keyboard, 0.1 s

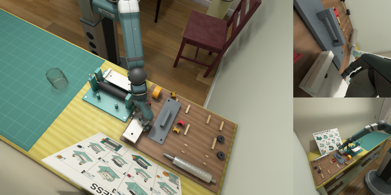R 32 738 237, -34 86 -37, 73 0 -69, 44, tips 16 4 125, 15 82 126, 6 44 63. Base. Camera 790, 8 89 45, 100 -9 0

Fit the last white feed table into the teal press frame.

> r10 x15
